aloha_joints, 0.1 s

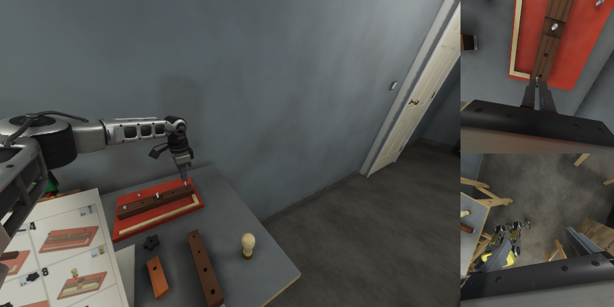R joints 11 137 3 86 137 -106 0, 301 -436 442, 0 0 -100, 0 -100 0, 110. L joints 100 46 -111 69 -78 80 -23, 538 343 111, -1 -1 -100, 69 72 -1, 10. Torso joints 444. Base. Head 17 29. Camera 127 27 484, 84 26 -48, 29 -96 0
[1.746, 0.810, -1.944, 1.208, -1.361, 1.391, -0.410, 0.09, 0.190, 2.399, 0.060, 1.505, 2.397, -1.849, -0.001, 1.00, 0.444, 0.000, 0.000, 0.000, 0.298, 0.503]

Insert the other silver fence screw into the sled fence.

[1.708, 0.792, -1.945, 1.163, -1.371, 1.357, -0.435, 0.00, 0.191, 2.399, 0.059, 1.505, 2.397, -1.850, -0.002, 1.00, 0.444, 0.000, 0.000, 0.000, 0.297, 0.503]
